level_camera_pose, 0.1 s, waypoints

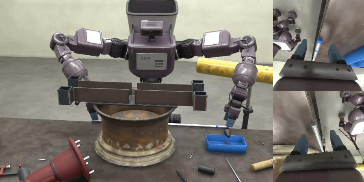R -238 816 1694, 24 97 -2, 11 0 99, 66. L 519 816 1608, -24 97 3, -10 0 -99, 64. Camera 1658, 0 36 93, 100 0 0
R440704673524597498511500599066 L630704652476597503490500401064

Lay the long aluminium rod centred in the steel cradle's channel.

R440704674524597498511499599063 L630704652476597503489500401064
